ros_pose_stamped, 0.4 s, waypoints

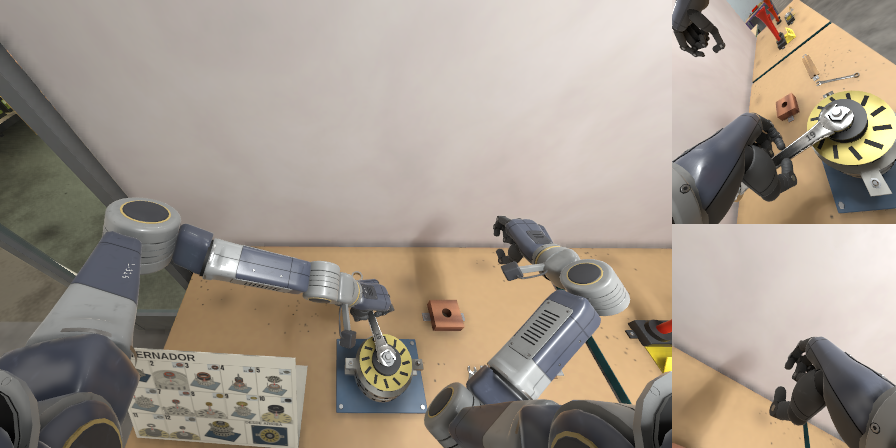R 494 -390 306, 40 0 -91, 91 -1 40, 17, tips 17 24 107, 17 69 108, 6 43 74, -10 40 66, -21 39 60. L 367 -88 172, 3 -1 -100, -21 98 -1, 7, tips 18 -30 107, 18 -60 108, 6 -44 66, -10 -42 59, -21 -41 53. Base. Head 0 50. Camera 111 0 837, 64 0 -77, 0 -100 0
right_pose: {position: {x: 0.4938, y: -0.3905, z: 0.3061}, orientation: {x: 0.694, y: 0.690, z: 0.148, w: 0.144}}
right_gripper: {position: 0.0167}
right_thumb: {thumb_x: 0.0174, thumb_y: 0.0245, thumb_z: 0.1066}
right_index: {index_x: 0.0173, index_y: 0.0690, index_z: 0.1079}
right_middle: {middle_x: 0.0065, middle_y: 0.0432, middle_z: 0.0741}
right_ring: {ring_x: -0.0097, ring_y: 0.0400, ring_z: 0.0662}
right_little: {little_x: -0.0210, little_y: 0.0387, little_z: 0.0599}
left_pose: {position: {x: 0.3669, y: -0.0879, z: 0.1716}, orientation: {x: -0.107, y: 0.994, z: -0.005, w: 0.012}}
left_gripper: {position: 0.0066}
left_thumb: {thumb_x: 0.0185, thumb_y: -0.0304, thumb_z: 0.1074}
left_index: {index_x: 0.0183, index_y: -0.0601, index_z: 0.1080}
left_middle: {middle_x: 0.0064, middle_y: -0.0438, middle_z: 0.0659}
left_ring: {ring_x: -0.0101, ring_y: -0.0419, ring_z: 0.0588}
left_little: {little_x: -0.0214, little_y: -0.0409, little_z: 0.0535}
base: {forward: 0.0000, left: 0.0000, turn_left: 0.000}
head: {pan: 0.001, tilt: 0.872}

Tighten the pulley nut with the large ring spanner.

right_pose: {position: {x: 0.4941, y: -0.3908, z: 0.3059}, orientation: {x: 0.694, y: 0.690, z: 0.148, w: 0.144}}
right_gripper: {position: 0.0170}
right_thumb: {thumb_x: 0.0173, thumb_y: 0.0244, thumb_z: 0.1066}
right_index: {index_x: 0.0178, index_y: 0.0690, index_z: 0.1077}
right_middle: {middle_x: 0.0065, middle_y: 0.0432, middle_z: 0.0737}
right_ring: {ring_x: -0.0097, ring_y: 0.0403, ring_z: 0.0656}
right_little: {little_x: -0.0207, little_y: 0.0386, little_z: 0.0599}
left_pose: {position: {x: 0.3683, y: -0.0933, z: 0.1732}, orientation: {x: -0.084, y: 0.996, z: -0.005, w: 0.012}}
left_gripper: {position: 0.0000}
left_thumb: {thumb_x: 0.0174, thumb_y: -0.0337, thumb_z: 0.1045}
left_index: {index_x: 0.0190, index_y: -0.0558, index_z: 0.1061}
left_middle: {middle_x: 0.0064, middle_y: -0.0438, middle_z: 0.0660}
left_ring: {ring_x: -0.0102, ring_y: -0.0419, ring_z: 0.0588}
left_little: {little_x: -0.0209, little_y: -0.0408, little_z: 0.0536}
base: {forward: 0.0001, left: 0.0000, turn_left: 0.000}
